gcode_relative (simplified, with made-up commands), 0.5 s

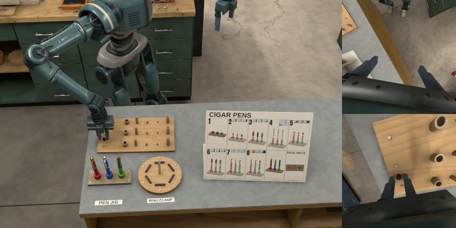R 257 -481 35, -1 0 -100, 80 60 0, 24. L 479 149 375, 0 0 -100, 0 100 0, 110. Base. Camera 1190 -1234 1441, -40 54 -74, 81 58 -1

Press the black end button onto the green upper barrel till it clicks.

T1 G91 G1 X0.0 Y-0.1 Z-7.8
